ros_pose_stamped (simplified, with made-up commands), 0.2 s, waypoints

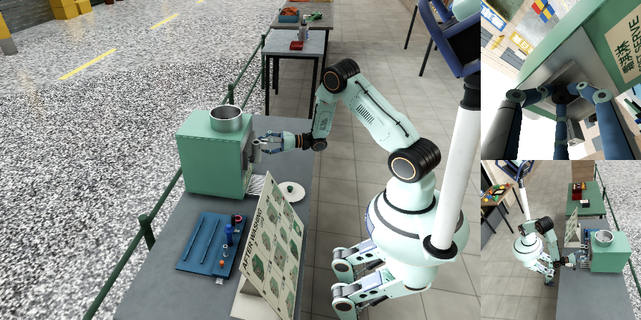R 515 -217 950, 97 24 0, -23 92 -31, 27, tips 0 -20 146, 19 10 147, -19 12 147. Base. Camera 302 924 1714, 21 -78 -59, -97 -24 -4
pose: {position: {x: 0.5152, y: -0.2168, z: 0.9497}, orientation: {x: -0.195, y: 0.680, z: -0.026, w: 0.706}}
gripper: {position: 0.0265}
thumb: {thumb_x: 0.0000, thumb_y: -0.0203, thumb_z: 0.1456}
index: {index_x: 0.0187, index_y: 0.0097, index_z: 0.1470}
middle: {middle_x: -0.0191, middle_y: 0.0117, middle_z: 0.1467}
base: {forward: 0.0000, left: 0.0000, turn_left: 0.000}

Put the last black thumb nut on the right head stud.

pose: {position: {x: 0.5154, y: -0.2159, z: 0.9485}, orientation: {x: -0.015, y: 0.709, z: 0.158, w: 0.687}}
gripper: {position: 0.0114}
thumb: {thumb_x: 0.0000, thumb_y: -0.0111, thumb_z: 0.1418}
index: {index_x: 0.0086, index_y: 0.0034, index_z: 0.1422}
middle: {middle_x: -0.0078, middle_y: 0.0045, middle_z: 0.1409}
